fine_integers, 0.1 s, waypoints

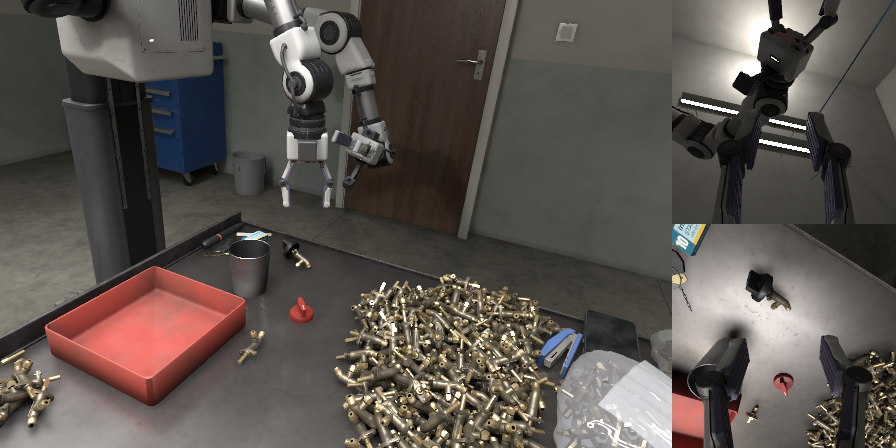R 583 -148 147, 1 4 -100, 87 49 3, 62. L 588 17 228, 0 -94 34, 98 -7 -21, 40. Camera 954 -837 459, -37 83 -42, 90 43 7
58297,-14819,14727,-15775,-27090,-608,6232,58820,1688,22803,8628,10840,-15379,3989

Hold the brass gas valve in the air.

56703,-14221,13894,-21753,-22087,-959,6233,58777,1644,22768,8705,10867,-15242,3989
